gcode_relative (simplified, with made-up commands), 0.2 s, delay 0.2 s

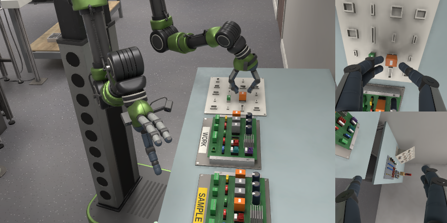R 460 -583 258, 67 -62 -41, 30 -28 91, 126, tips 0 -75 146, 12 74 147, -12 74 147. L 496 99 59, -4 -1 -100, 98 22 -4, 33, tips 0 25 145, 12 -24 146, -12 -24 146. Base. Camera 767 -1145 787, -37 75 -54, 92 39 -8

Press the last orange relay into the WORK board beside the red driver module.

T2 G91 G1 X0.4 Y0.3 Z-4.7 A0.0 B0.0 C0.0 S32.5
